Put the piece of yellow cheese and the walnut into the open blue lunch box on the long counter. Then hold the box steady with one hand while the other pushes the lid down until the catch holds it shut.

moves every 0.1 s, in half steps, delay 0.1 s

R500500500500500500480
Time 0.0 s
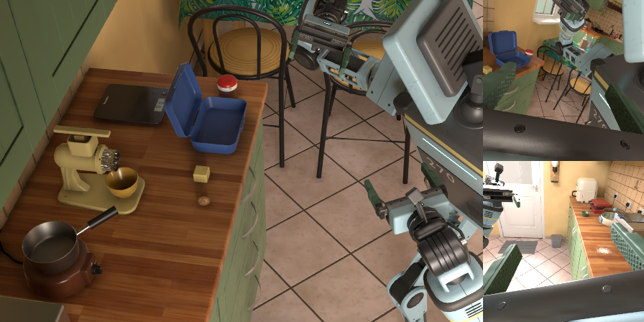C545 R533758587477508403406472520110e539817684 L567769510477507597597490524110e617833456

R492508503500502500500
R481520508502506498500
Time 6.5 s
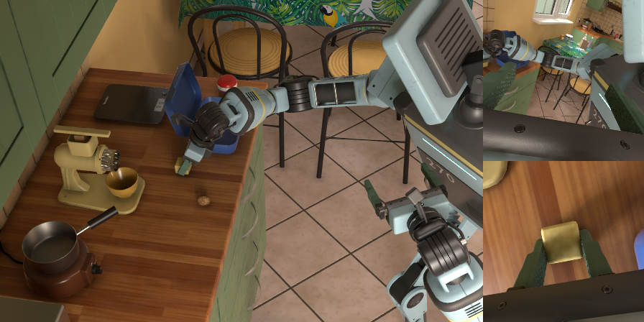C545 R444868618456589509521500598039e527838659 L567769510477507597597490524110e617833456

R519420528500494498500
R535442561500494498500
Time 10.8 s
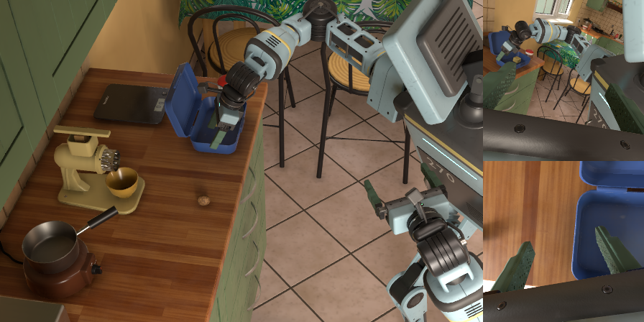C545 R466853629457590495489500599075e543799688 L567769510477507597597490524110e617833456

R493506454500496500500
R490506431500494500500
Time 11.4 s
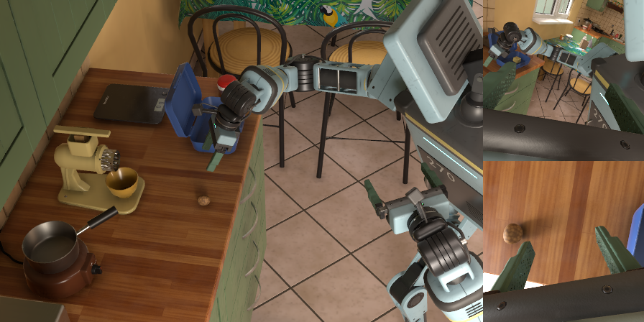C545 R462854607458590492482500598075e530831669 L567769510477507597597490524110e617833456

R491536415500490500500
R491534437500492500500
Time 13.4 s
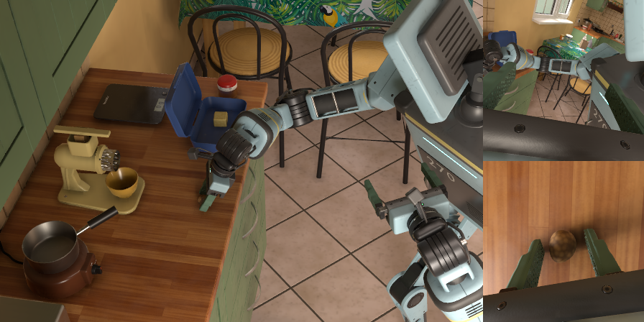C545 R459871586456590498495500600050e525843649 L567769510477507597597490524110e617833456

hold
R500500500500500500472
hold
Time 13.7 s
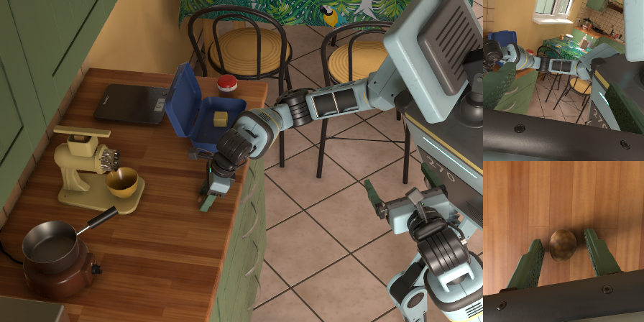C545 R459871586456590498494500600050e525843649 L567769510477507597597490524110e617833456

hold
hold
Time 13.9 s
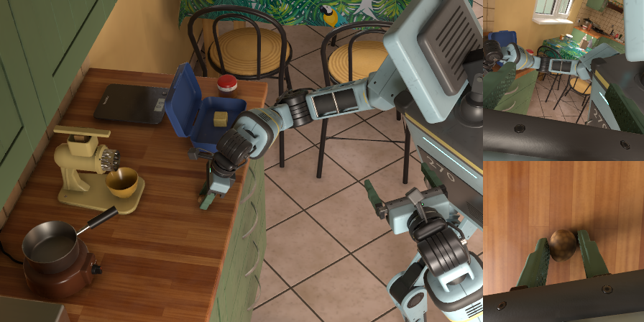C545 R459871586456590498494500600031e525843649 L567769510477507597597490524110e617833456

R500496500
R500482500500502500491
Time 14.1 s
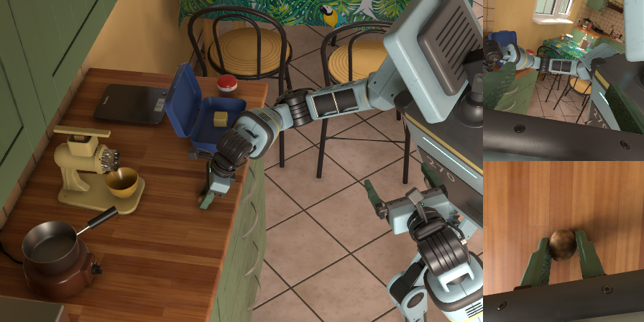C545 R459871586456590498494500600030e525843649 L567769510477507597597490524110e617833456

R500464502
R501436510500506500500
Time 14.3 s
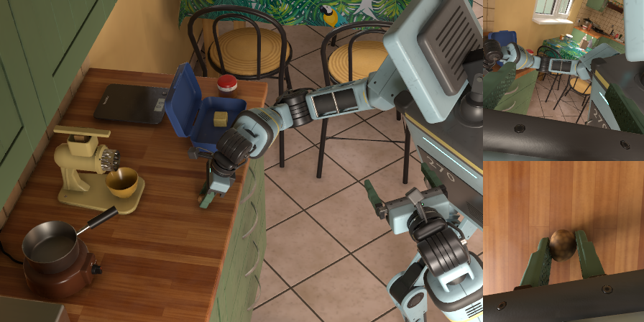C545 R459869586456590498495500600030e525843649 L567769510477507597597490524110e617833456

R501416524500510500500e479454510
R502430558500512500500e493452545
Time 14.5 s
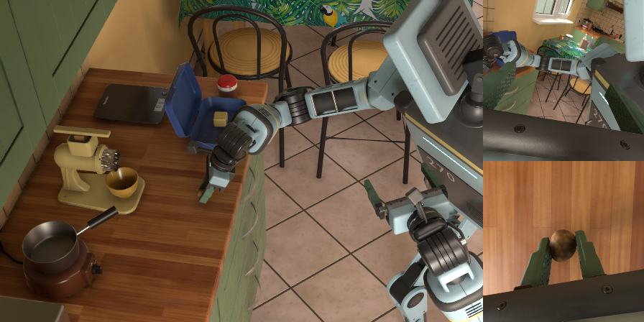C545 R459863587456590499497500600030e523840648 L567769510477507597597490524110e617833456

R506462590500512498500
R506482608498512498500
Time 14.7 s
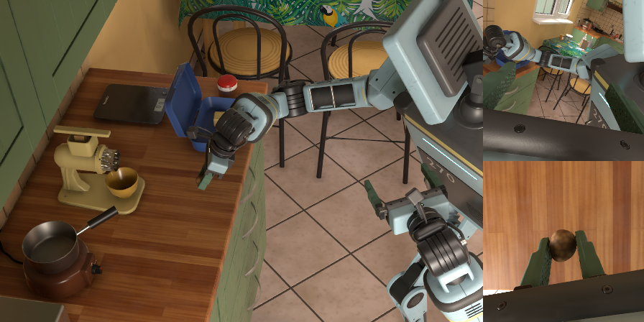C545 R459855593456590501501499600030e522835653 L567769510477507597597490524110e617833456

R506494612500510500500
R506500612500510500500
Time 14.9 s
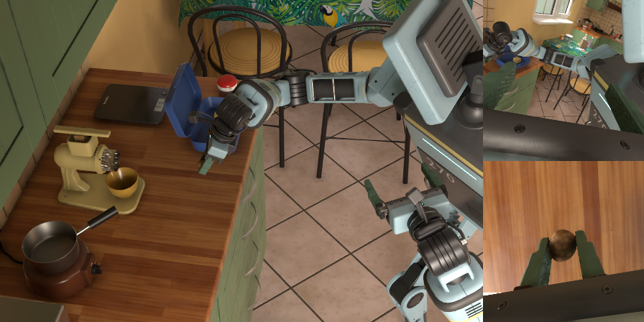C545 R460853604457590502506500600030e525832662 L567769510477507597597490524110e617833456

R506500610500510500500
R505498604500510500500
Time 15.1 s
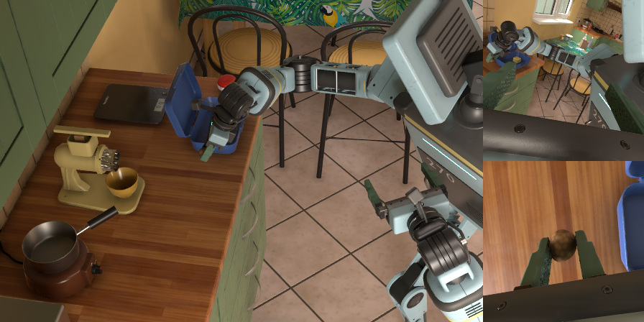C545 R461853616457590504509500600030e530827672 L567769510477507597597490524110e617833456

R505498596500508500500
R502512590500508500500
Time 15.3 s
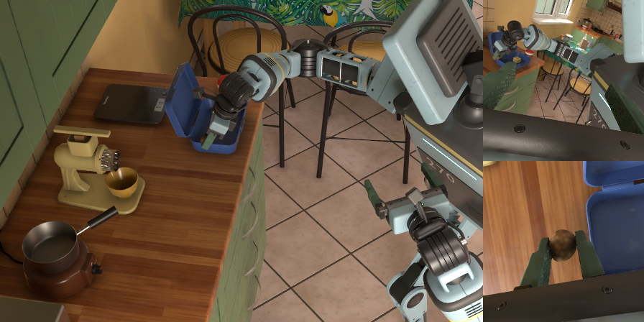C545 R461853628457590505513500599030e536819681 L567769510477507597597490524110e617833456

R499532587500508500500
R495552565500506500500
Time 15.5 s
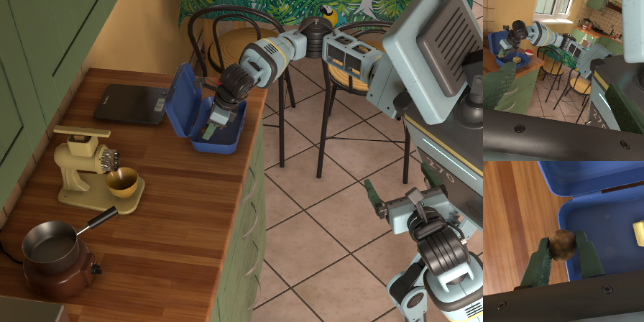C545 R462854638457590507516500599030e542804687 L567769510477507597597490524110e617833456

R490570535
R491570511
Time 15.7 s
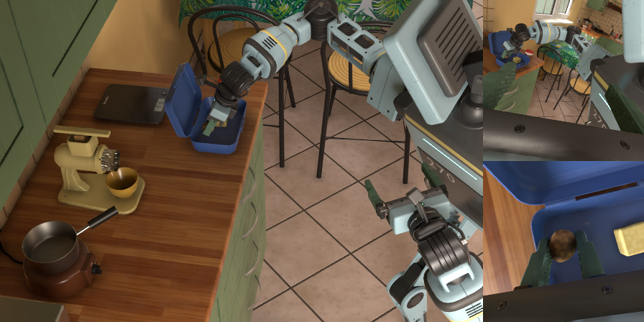C545 R462860646457590508519500598030e544794688 L567769510477507597597490524110e617833456

R494548503
R498524498
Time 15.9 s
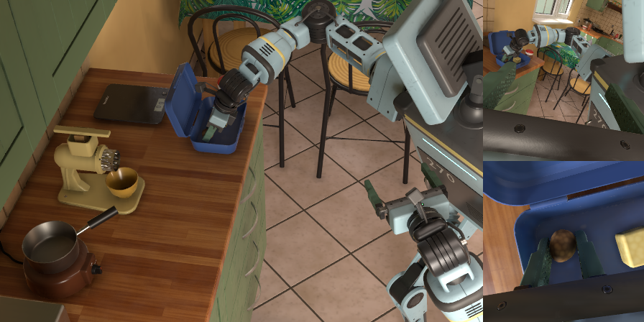C545 R460868647458590508519500598030e543798688 L567769510477507597597490524110e617833456

hold
hold
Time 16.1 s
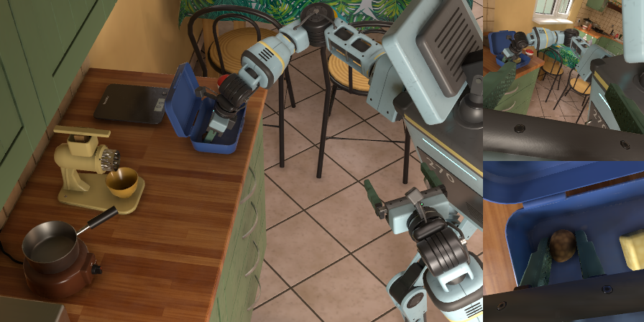C545 R460871647458590508519500598030e543800688 L567769510477507597597490524110e617833456

R500502500
R500502500500500500518
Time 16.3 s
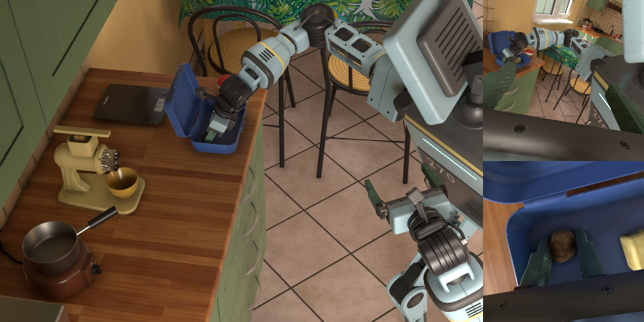C545 R460871647457590508519500598030e543800688 L567769510477507597597490524110e617833456

hold
hold
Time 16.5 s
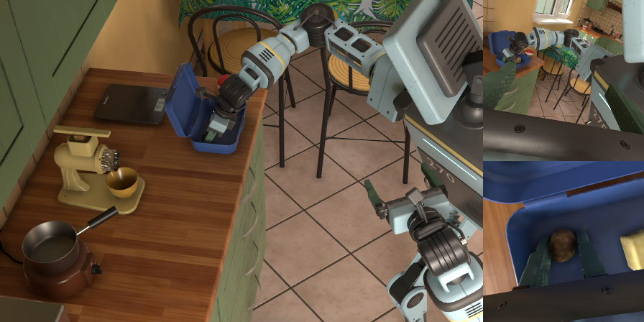C545 R460871647457590508519500598039e543800688 L567769510477507597597490524110e617833456

hold
L500500500500500500460
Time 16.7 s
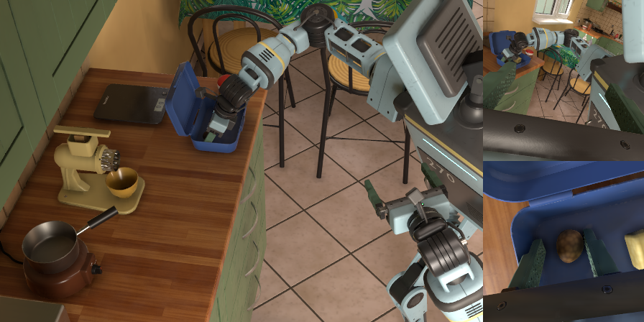C545 R460871647457590508519500598048e543800688 L567769510477507597597490524110e617833456

R500500496 L492508503500498500460
R499496490 L483518508498496500460
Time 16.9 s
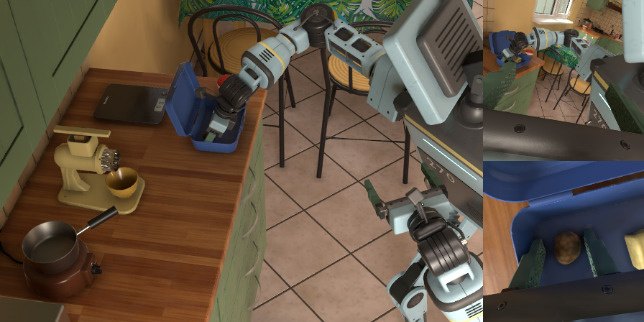C545 R460871647457590508519500598048e543800688 L567769510477507597597490524107e617833456

R495496476 L466536516498490498463
R494498460 L448556524496484498500
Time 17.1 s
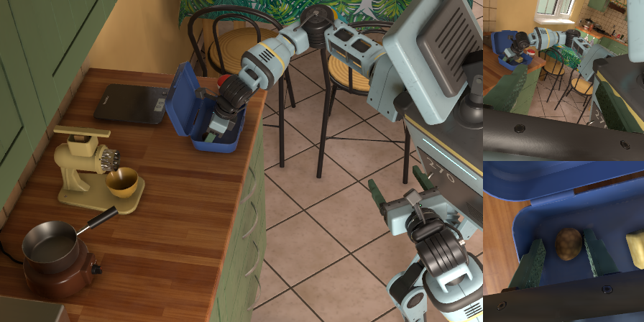C545 R460870646458590508519500598047e543801688 L565771511475508597596490525078e617834456

R494502444 L437572527496478498500
R492502428 L431578530494474499500
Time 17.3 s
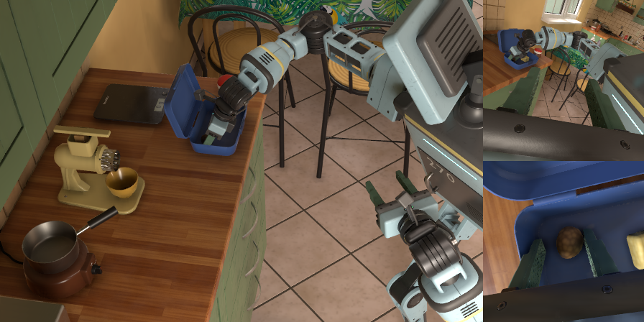C545 R460870642457590508519500598047e541807687 L560776513470509595594490531055e617837457

R491502417e466598445 L429578530494474499500
R490502413e461578434 L429576530494474499500
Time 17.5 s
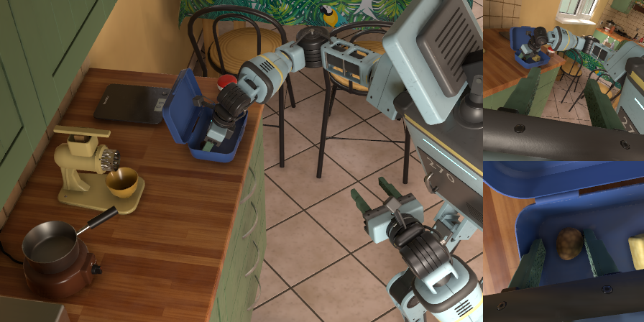C545 R459870635457590508519500598048e539819683 L552785517461511591591490540055e618842459

R490502413 L429576528494474499500
R490502413500500498500 L429576528494474499500
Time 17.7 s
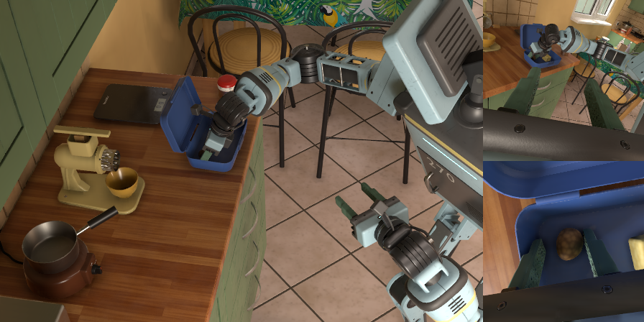C545 R458870625457590508519500598047e535828677 L545793520453513587587491549055e619846461

R490502413 L429574530494476499500
R490502411 L427576530494474497500
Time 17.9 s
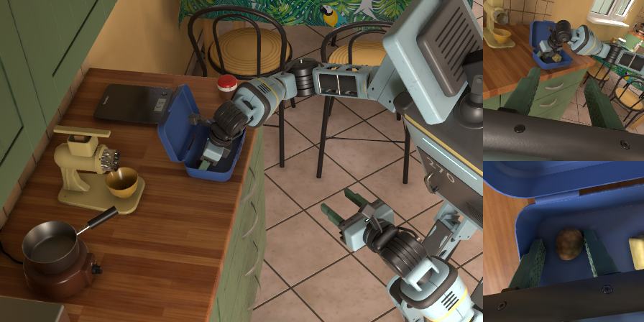C545 R457870616458590508519500598047e531833668 L537801523445515582582492557055e619849464

R490502413 L427576528494474497500e488528538
R490502413 L429574528494474499500
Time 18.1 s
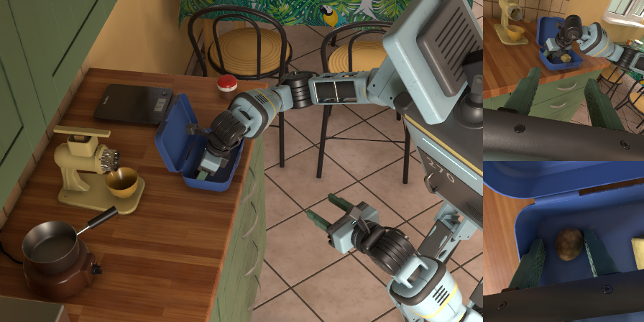C545 R456870606458590508519500598047e527837660 L529809527437517576576492564055e618852467

R488502413 L429576528494474499500
R490502411 L429576528494474499500
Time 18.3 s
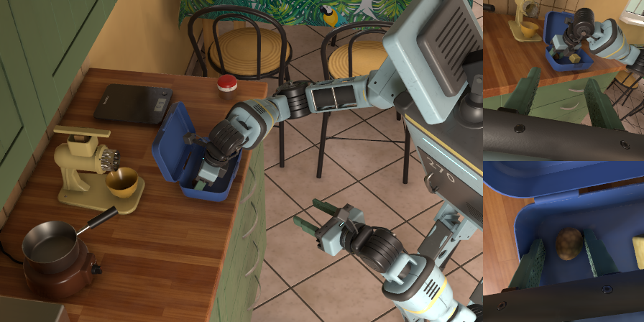C545 R455870597458590508519500598047e524839651 L521817530431519570570494571055e616855471

R490502413e476490430 L430578526494474497500
R490502413e478484430 L433580528496474496500
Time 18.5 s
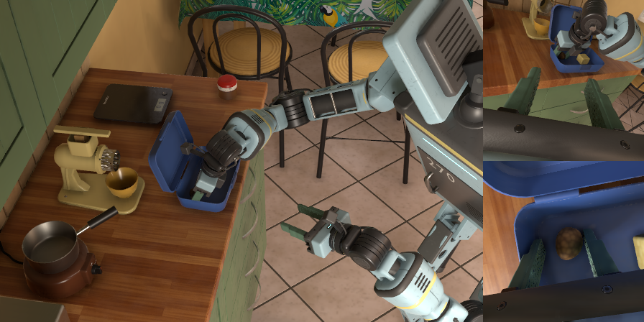C545 R453870587458590508519500598047e521840643 L513825533425521562563495578055e615858476

R489502415e480480430 L434582525496474498500
R490502413e484478425 L436582523494474499500
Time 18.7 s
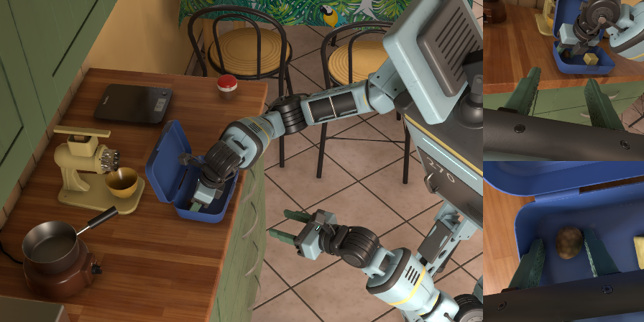C545 R452870578458590508519500598048e519838635 L506834536419523555555496583055e613860482

R491502420 L440582523494476497500
R492502428 L442582522496480496500
